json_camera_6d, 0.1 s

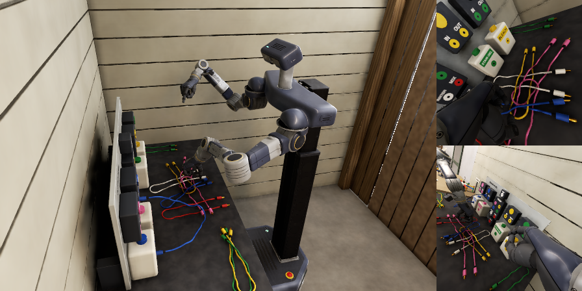R -168 -257 1775, -6 98 18, -60 11 -79, 0, tips 33 78 94, 29 110 121, 6 41 64, -10 38 59, -22 37 54. L -124 158 1541, 7 87 48, 94 11 -33, 12, tips 17 -27 106, 18 -65 107, 6 -43 74, -10 -40 66, -21 -39 59. Base. Camera 1014, 2 -86 -51
{"right": {"position": [-0.168, -0.257, 1.775], "rotation": [0.800, 0.154, -0.580, -0.597, 0.108, -0.795], "gripper": 0.000, "thumb": [0.033, 0.078, 0.094], "index": [0.029, 0.110, 0.121], "middle": [0.006, 0.041, 0.064], "ring": [-0.010, 0.038, 0.059], "little": [-0.022, 0.037, 0.054]}, "left": {"position": [-0.124, 0.158, 1.541], "rotation": [0.342, -0.475, 0.811, 0.937, 0.111, -0.330], "gripper": 0.012, "thumb": [0.017, -0.027, 0.106], "index": [0.018, -0.065, 0.107], "middle": [0.006, -0.043, 0.074], "ring": [-0.010, -0.040, 0.066], "little": [-0.021, -0.039, 0.059]}, "base": [0.000, 0.000, 0.000]}

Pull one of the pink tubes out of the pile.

{"right": {"position": [-0.168, -0.257, 1.775], "rotation": [0.800, 0.154, -0.580, -0.597, 0.110, -0.794], "gripper": 0.000, "thumb": [0.033, 0.079, 0.095], "index": [0.029, 0.110, 0.121], "middle": [0.006, 0.041, 0.064], "ring": [-0.010, 0.038, 0.059], "little": [-0.022, 0.037, 0.054]}, "left": {"position": [-0.130, 0.164, 1.555], "rotation": [0.478, -0.443, 0.759, 0.878, 0.209, -0.431], "gripper": 0.012, "thumb": [0.018, -0.027, 0.106], "index": [0.018, -0.067, 0.107], "middle": [0.006, -0.044, 0.074], "ring": [-0.010, -0.041, 0.066], "little": [-0.021, -0.039, 0.060]}, "base": [0.000, 0.000, 0.000]}
